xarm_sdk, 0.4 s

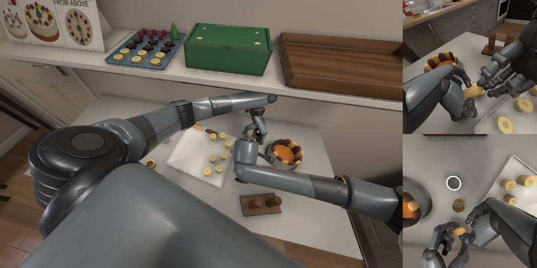R 492 15 112, 93 -1 -36, -35 21 -91, 22, tips 17 27 123, 25 66 125, 6 66 124, -13 40 66. L 536 4 86, -36 23 -91, 13 97 19, 12, tips 17 -26 108, 26 -65 109, 6 -44 70, -13 -41 62. Base. Head 30 56. Camera 112 36 660, 48 28 -83, 50 -87 0
right.set_servo_cartesian([492.2, 14.9, 111.7, -111.4, 10.8, -95.0])
right.set_gripper_position(197)
right.move_thumb(17.2, 27.4, 122.9)
right.move_index(25.2, 65.9, 124.5)
right.move_middle(5.6, 66.3, 124.2)
right.move_ring(-13.1, 40.4, 66.0)
left.set_servo_cartesian([535.6, 4.3, 86.0, 167.9, -22.1, 177.1])
left.set_gripper_position(109)
left.move_thumb(16.6, -25.7, 107.6)
left.move_index(25.6, -64.6, 108.7)
left.move_middle(5.6, -44.2, 70.0)
left.move_ring(-13.3, -41.4, 62.0)
base.move(0.0, 0.0, 0.0)
head.move(30.1, 55.9)

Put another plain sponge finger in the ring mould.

right.set_servo_cartesian([508.6, 9.9, 103.7, -111.4, 10.8, -95.1])
right.set_gripper_position(166)
right.move_thumb(17.2, 29.2, 123.6)
right.move_index(25.3, 64.1, 124.7)
right.move_middle(5.6, 64.4, 124.5)
right.move_ring(-13.1, 40.4, 66.2)
left.set_servo_cartesian([535.7, 4.4, 86.0, 167.9, -22.1, 177.1])
left.set_gripper_position(95)
left.move_thumb(16.8, -26.4, 107.1)
left.move_index(25.7, -62.7, 108.1)
left.move_middle(5.6, -44.3, 70.0)
left.move_ring(-13.2, -41.4, 61.9)
